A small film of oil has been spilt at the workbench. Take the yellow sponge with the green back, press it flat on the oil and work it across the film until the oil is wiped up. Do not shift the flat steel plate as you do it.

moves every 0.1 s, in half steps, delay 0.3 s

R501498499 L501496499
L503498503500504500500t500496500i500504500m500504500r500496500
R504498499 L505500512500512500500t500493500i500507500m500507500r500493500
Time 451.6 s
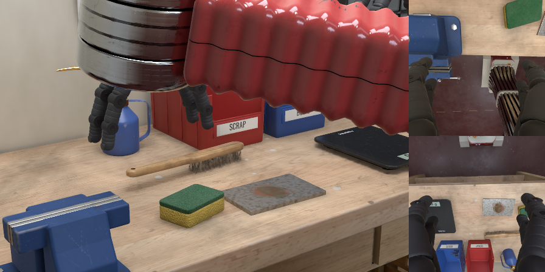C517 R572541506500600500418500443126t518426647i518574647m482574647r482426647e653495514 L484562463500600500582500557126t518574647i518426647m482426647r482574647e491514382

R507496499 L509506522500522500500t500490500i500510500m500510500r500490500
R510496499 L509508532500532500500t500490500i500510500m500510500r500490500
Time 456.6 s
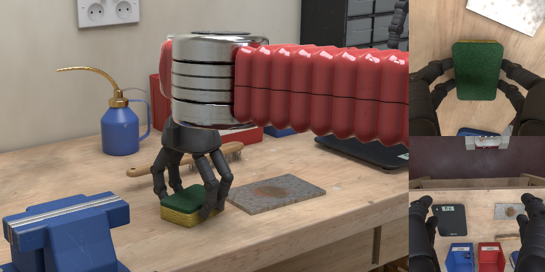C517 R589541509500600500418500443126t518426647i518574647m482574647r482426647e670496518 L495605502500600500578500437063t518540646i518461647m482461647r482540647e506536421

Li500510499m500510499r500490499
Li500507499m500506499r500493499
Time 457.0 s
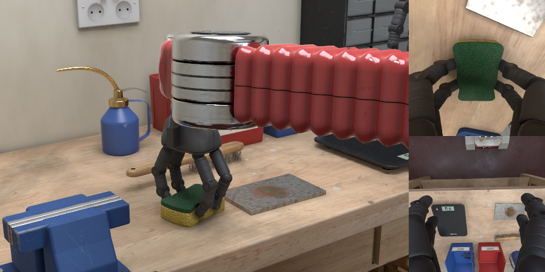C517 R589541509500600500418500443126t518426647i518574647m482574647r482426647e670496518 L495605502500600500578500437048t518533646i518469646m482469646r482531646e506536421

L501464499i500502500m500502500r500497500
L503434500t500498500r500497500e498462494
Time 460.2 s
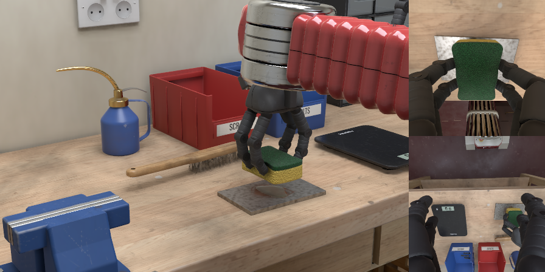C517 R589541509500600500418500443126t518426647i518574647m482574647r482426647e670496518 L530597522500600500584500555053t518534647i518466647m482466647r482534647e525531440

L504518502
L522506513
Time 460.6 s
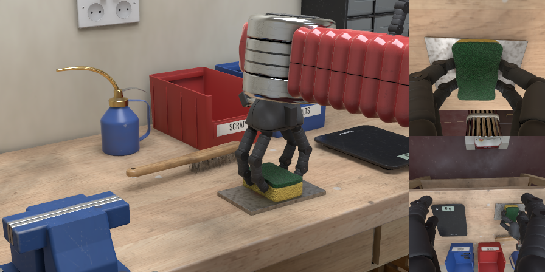C517 R589541509500600500418500443126t518426647i518574647m482574647r482426647e670496518 L530603522500600500584500555053t518534647i518466647m482466647r482534647e526534440

L530500516
L508500503
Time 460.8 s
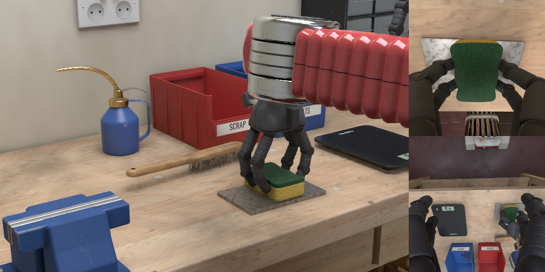C517 R589541509500600500418500443126t518426647i518574647m482574647r482426647e670496518 L532604524500600500584500555052t518534646i518466647m482466647r482534647e527535441

L489500491
L470498478
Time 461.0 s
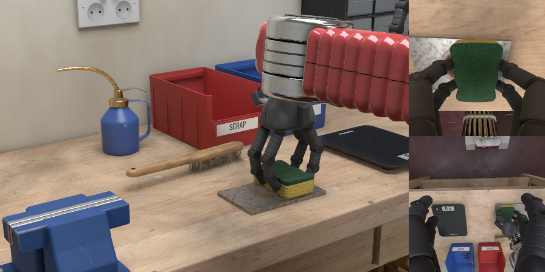C517 R590541509500600500418500443126t518426647i518574647m482574647r482426647e670496518 L536604526500600500584500555052t518534646i518466647m482466647r482534647e531535444

L454498469
L444500464
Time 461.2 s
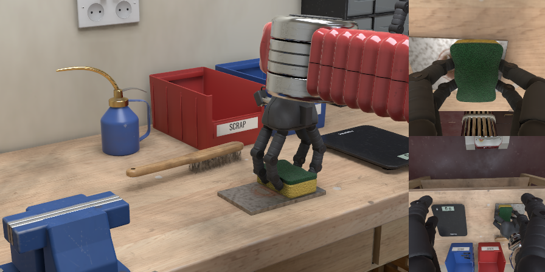C517 R590541509500600500418500443126t518426647i518574647m482574647r482426647e670496518 L536604526500600500584500555052t518534646i518466647m482466647r482534647e532535444

L447500464
L458498471
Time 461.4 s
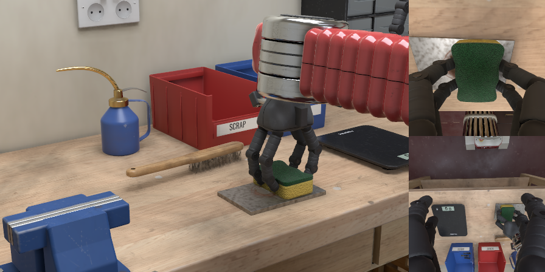C517 R590541509500600500418500443126t518426647i518574647m482574647r482426647e670496518 L532604523500600500584500555052t518534646i518466647m482466647r482534647e527535441

L471498480
L492500494
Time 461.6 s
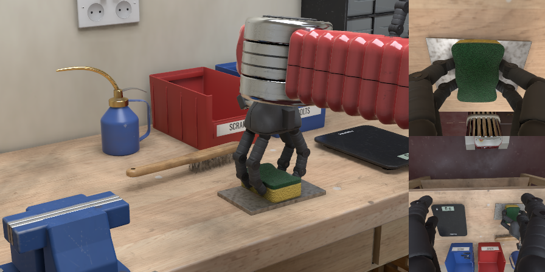C517 R589541509500600500418500443126t518426647i518574647m482574647r482426647e670496518 L526604520500600501584500555052t518534646i518466647m482467647r482534647e522535438

L512500505
L534500518
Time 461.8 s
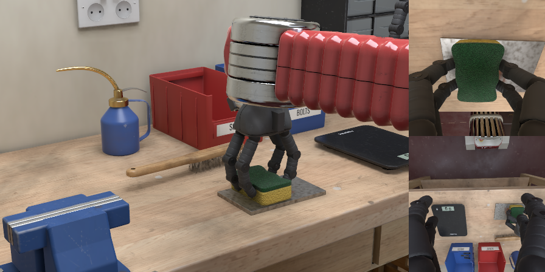C517 R589541509500600500418500443126t518426647i518574647m482574647r482426647e670496518 L524604518500600501584500555052t518534646i518466647m482467647r482534647e521535437

L548500527
L556500533
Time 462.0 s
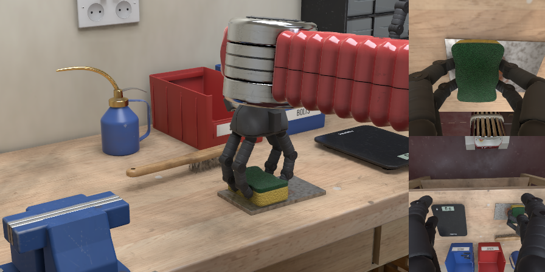C517 R589541509500600500418500443126t518426647i518574647m482574647r482426647e670496518 L523604518500600501584500555052t518534646i518466647m482466647r482534647e520535436

L553498530
L545498524
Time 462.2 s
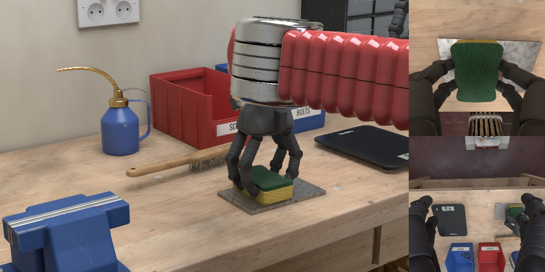C517 R589541509500600500418500443126t518426647i518574647m482574647r482426647e670496518 L527604520500600500584500555052t518534646i518466647m482466647r482534647e522535438

L530500516
L508500503
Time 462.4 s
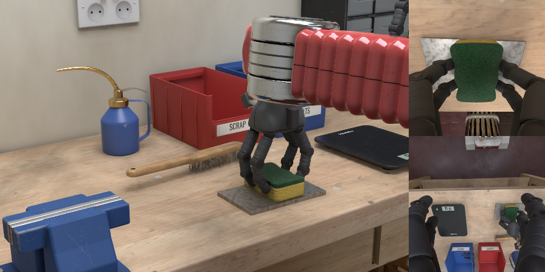C517 R589541509500600500418500443126t518426647i518574647m482574647r482426647e670496518 L533604524500600500584500555052t518534646i518466647m482466647r482534647e529535443

L489498491
L469498480
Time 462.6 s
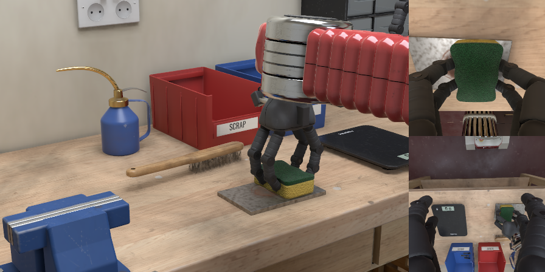C517 R589541509500600500418500443126t518426647i518574647m482574647r482426647e670496518 L536604526500600500584500555052t518534646i518466647m482466647r482534647e532536445

L454500469
L446500463
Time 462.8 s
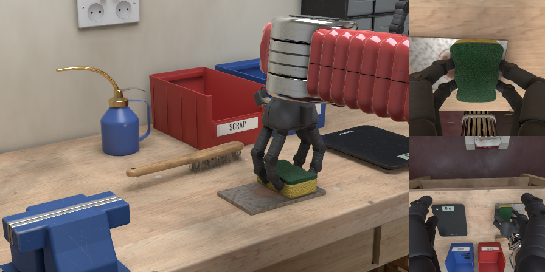C517 R590541509500600500418500443126t518426647i518574647m482574647r482426647e670496518 L536604526500600500584500555052t518534646i518466647m482466647r482534647e533536445

L447498464
L455498470
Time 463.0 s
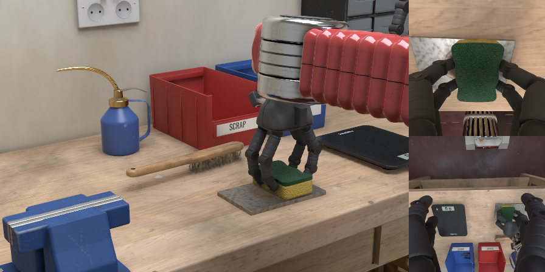C517 R590541509500600500418500443126t518426647i518574647m482574647r482426647e670496518 L533604524500600500584500555052t518534646i518466647m482466647r482534647e530535443

L469496480
L480482486499506499500
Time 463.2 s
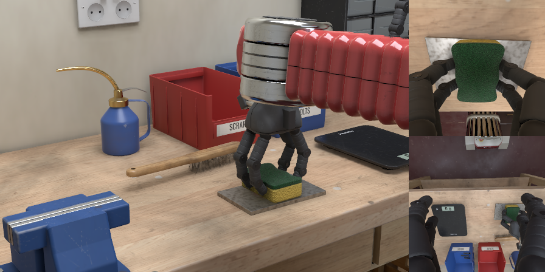C517 R589541509500600500418500443126t518426647i518574647m482574647r482426647e670496518 L526604520500600501584500555052t518534646i518466647m482467647r482534647e522535438

L485464489500512500500
L486438491500520500500
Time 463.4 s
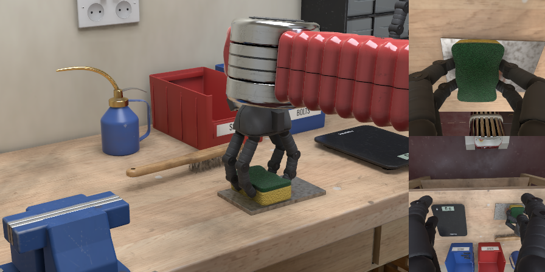C517 R589541509500600500418500443126t518426647i518574647m482574647r482426647e670496518 L524604518500600501584500555052t518534646i518466647m482467647r482534647e521535437

L484426488500526500500
L478438485500532500500
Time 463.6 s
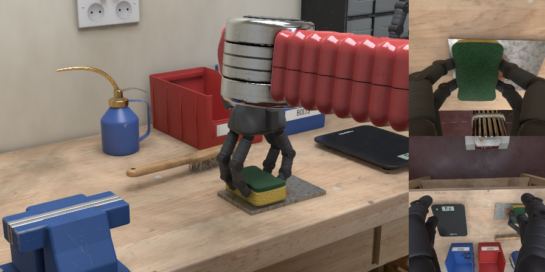C517 R589541509500600500418500443126t518426647i518574647m482574647r482426647e670496518 L522602517500600500585500552052t518534646i518466647m482466647r482534647e519534435

L475462484499536501500e488478487
L475482484499538501500e488488487
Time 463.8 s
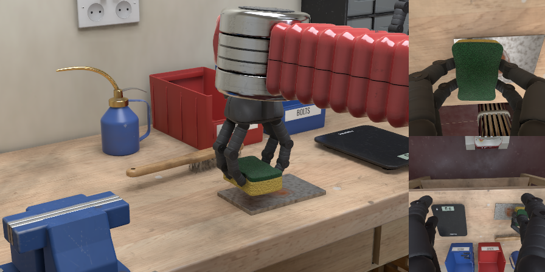C517 R589541509500600500418500443126t518426647i518574647m482574647r482426647e670496518 L520596516500600500589500546052t518534646i518466647m482466647r482534647e518532434

L474488486500538500500e487494488
L474494483500536500500e485496486
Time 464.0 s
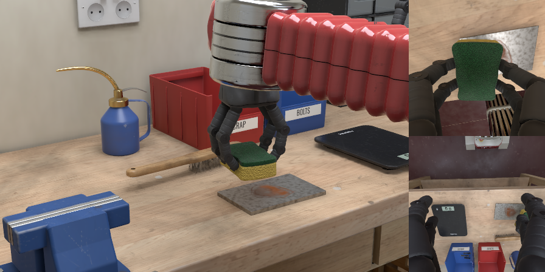C517 R589541509500600500418500443126t518426647i518574647m482574647r482426647e670496518 L518590514500600500594500535052t518534646i518466647m482466647r482534647e516528433

R500496497 L475494484500536500500
L475494484500538500500
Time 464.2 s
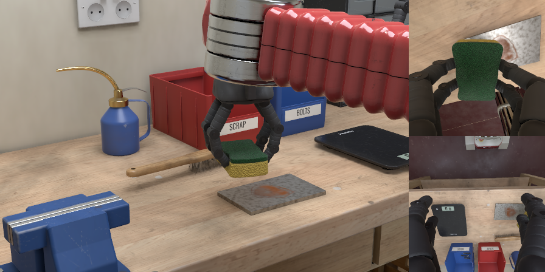C517 R589541509500600500418500443126t518426647i518574647m482574647r482426647e670496518 L515589513500600500598500522052t518534646i518466647m482466647r482534647e515527431

L475494484500538500500
L474494483500536500500
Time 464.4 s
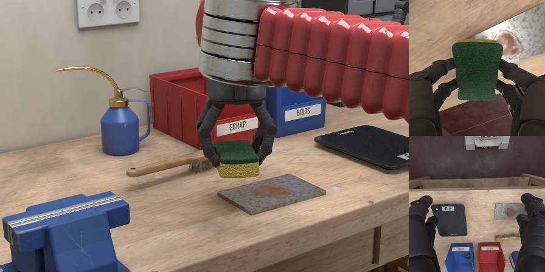C517 R589541509500600500418500443126t518426647i518574647m482574647r482426647e670496518 L512588511500600500600500506052t518534646i518466647m482466647r482534647e513526429

L475492484500536500500
L477492486500534500500
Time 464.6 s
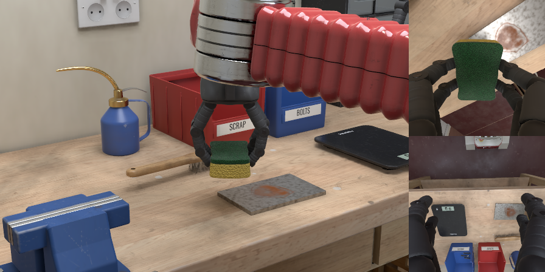C517 R589541509500600500418500443126t518426647i518574647m482574647r482426647e670496518 L510588510500600500600500496052t518534646i518466647m482466647r482534647e512526428

L478492487500532500500
L481494488500528500500
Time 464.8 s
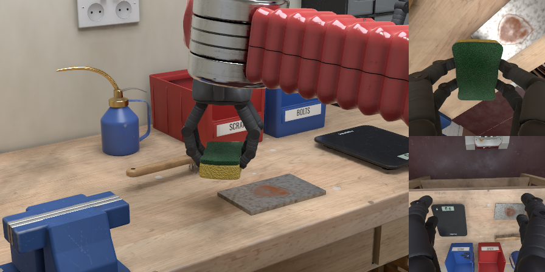C517 R589541509500600500418500443126t518426647i518574647m482574647r482426647e670496518 L507588509500600500599500483052t518534646i518466647m482466647r482534647e511526427

L485494489500522500500
L493496493500512500500
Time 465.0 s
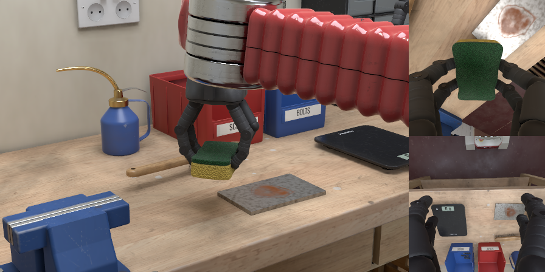C517 R589541509500600500418500443126t518426647i518574647m482574647r482426647e670496518 L505588507500600500596500471052t518534646i518466647m482466647r482534647e510526426

hold
hold
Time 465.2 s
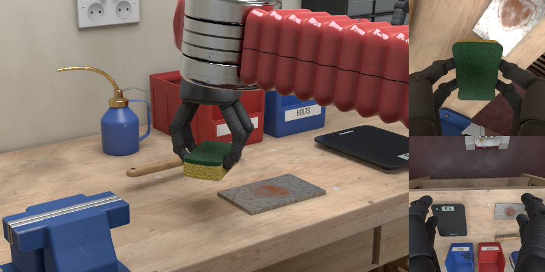C517 R589541509500600500418500443126t518426647i518574647m482574647r482426647e670496518 L502587506500600500592500461052t518534646i518466647m482466647r482534647e508526424

hold
hold
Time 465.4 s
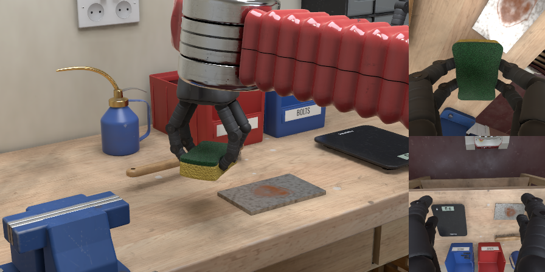C517 R589541509500600500418500443126t518426647i518574647m482574647r482426647e670496518 L502587506500600500591500459052t518534646i518466647m482466647r482534647e508526424

L493496495500508500500
L485498489500518500500
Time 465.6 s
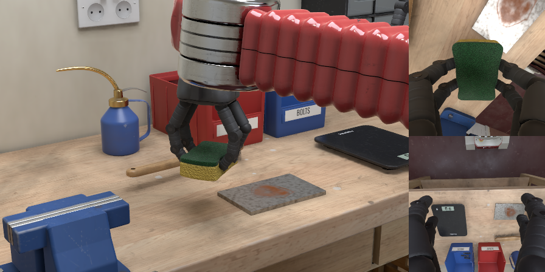C517 R589541509500600500418500443126t518426647i518574647m482574647r482426647e670496518 L502587506500600500591500459052t518534646i518466647m482466647r482534647e508526424

L474502483500528500500
L469510480500532500500
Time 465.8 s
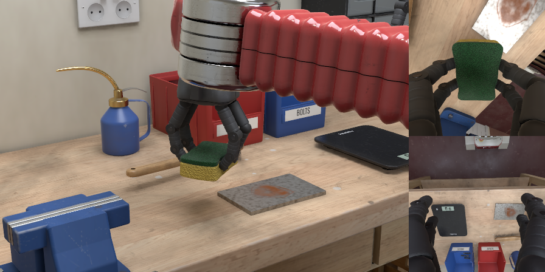C517 R589541509500600500418500443126t518426647i518574647m482574647r482426647e670496518 L502587506500600500591500458052t518534646i518466647m482466647r482534647e508526424

L474538483500526500500
L484566488500518500500
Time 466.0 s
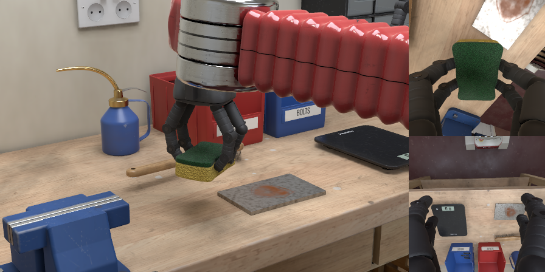C517 R589541509500600500418500443126t518426647i518574647m482574647r482426647e670496518 L500587505500600500587500452052t518534646i518466647m482466647r482534647e508526423

L495574494
L499558499
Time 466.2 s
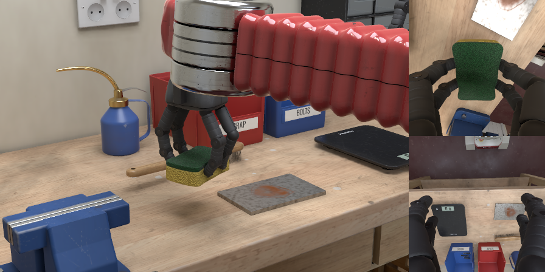C517 R589541509500600500418500443126t518426647i518574647m482574647r482426647e670496518 L496590502500600500580500441052t518534646i518466647m482466647r482534647e506528421

L501538499
L501522499
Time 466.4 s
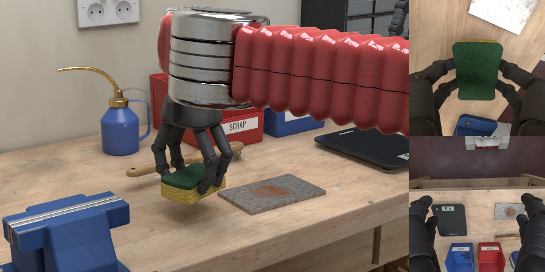C517 R589541509500600500418500443126t518426647i518574647m482574647r482426647e670496518 L495599502500600500578499437052t518534646i518466647m482466647r482534647e505532421

L501508499
hold
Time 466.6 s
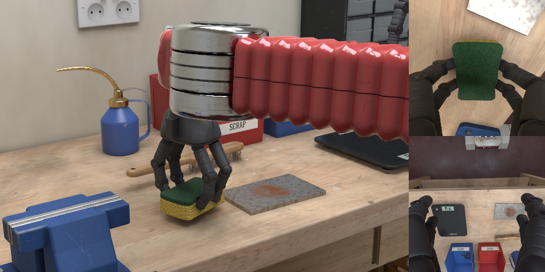C517 R589541509500600500418500443126t518426647i518574647m482574647r482426647e670496518 L495603502500600500578499438052t518534646i518466647m482466647r482534647e506533421

hold
hold
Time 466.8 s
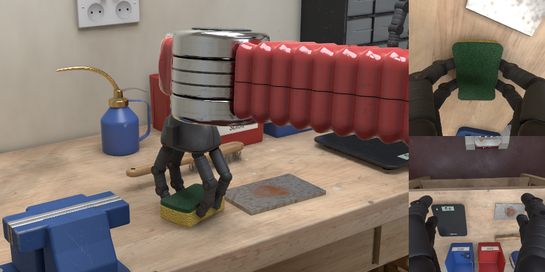C517 R589541509500600500418500443126t518426647i518574647m482574647r482426647e670496518 L495605502500600500578500438052t518534646i518466647m482466647r482534647e506535421

Lt500498500i500502499m500502499r500498499
Lt500503501i500497500m500497500r500503500
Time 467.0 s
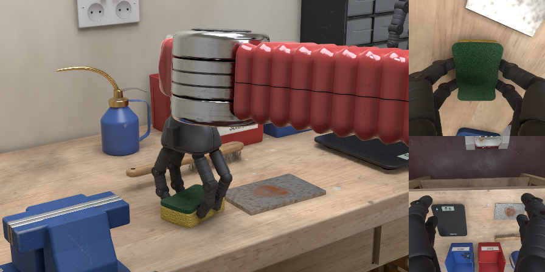C517 R589541509500600500418500443126t518426647i518574647m482574647r482426647e670496518 L495605502500600500578500438052t518534646i518466647m482466647r482534647e506535421

Lt500509500i500491500m500491500r500509500
Lt500510500i500491500m500490500r500510500
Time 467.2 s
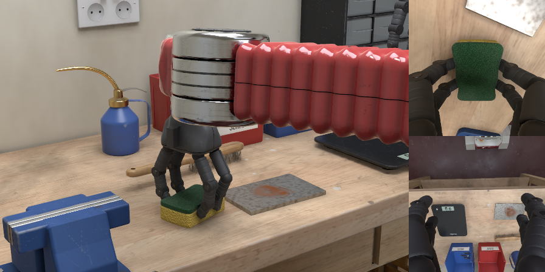C517 R589541509500600500418500443126t518426647i518574647m482574647r482426647e670496518 L495605502500600500578500438053t518534647i518466647m482466647r482534647e506535421

Lt500508499i500492499m500491499r500508499
Lt500503500m500495500
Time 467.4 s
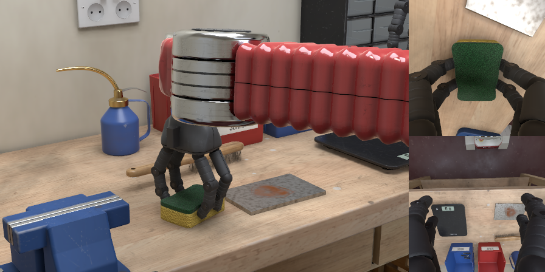C517 R589541509500600500418500443126t518426647i518574647m482574647r482426647e670496518 L495605502500600500578500438061t518538647i518462647m482462647r482538647e506535421

Li500498500m500498500r500501500
hold
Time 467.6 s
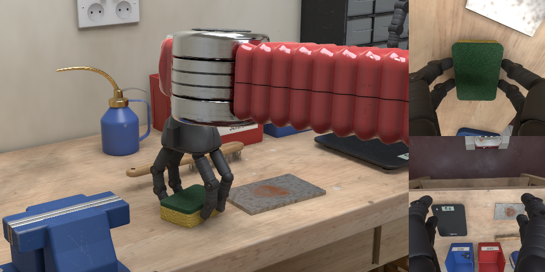C517 R589541509500600500418500443126t518426647i518574647m482574647r482426647e670496518 L495605502500600500578500438070t518544647i518458647m482458647r482543647e506535421

L501490499t500503500i500497500m500497500r500503500
L501478499t500507500i500494500m500494500r500507500
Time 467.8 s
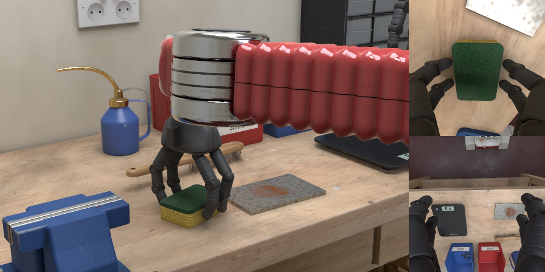C517 R589541509500600500418500443126t518426647i518574647m482574647r482426647e670496518 L495605502500600500578500438075t518545647i518455646m482454647r482545646e506535421

L500458500t500510500i500490500m500490500r500510500
L500440497t500511500i500489500m500489500r500511500
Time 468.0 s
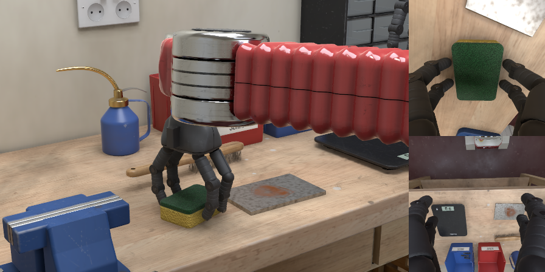C517 R589541509500600500418500443126t518426647i518574647m482574647r482426647e670496518 L495605502500600500578500438076t518546647i518454647m482454647r482546647e506535421

L501426499t500511500i500488500m500488500r500511500
L501418499t500511500i500489500m500489500r500512500
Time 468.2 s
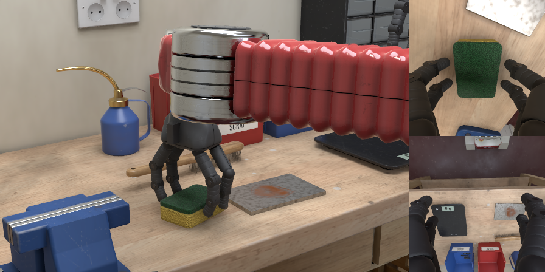C517 R589541509500600500418500443126t518426647i518574647m482574647r482426647e670496518 L495601502500600500578500438087t518552647i518449647m482449647r482551647e506533421

L501416499t500511500i500489500m500489500r500512500
L500418497t500508501i500489500m500489500r500512500
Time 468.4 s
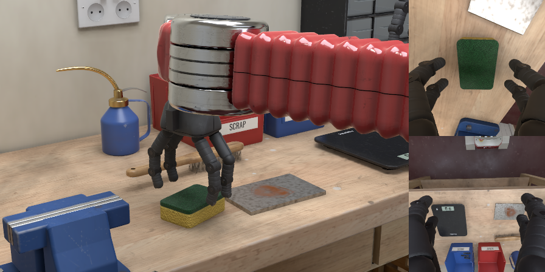C517 R589541509500600500418500443126t518426647i518574647m482574647r482426647e670496518 L495596502500600500578500437097t518557647i518444647m482443647r482556647e505532421

L500430497t500507500i500491500m500492500
L501442499t500505500
